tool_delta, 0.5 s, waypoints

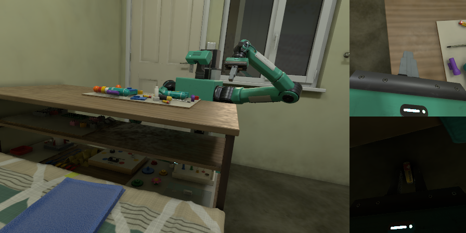R -210 903 1241, -1 100 -1, -95 -1 32, 24. L 284 9 971, -33 77 -54, -85 0 53, 0. Camera 921, 2 23 97, 100 -8 0

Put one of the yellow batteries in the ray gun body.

R496500505500500500496 L500500500500500500500
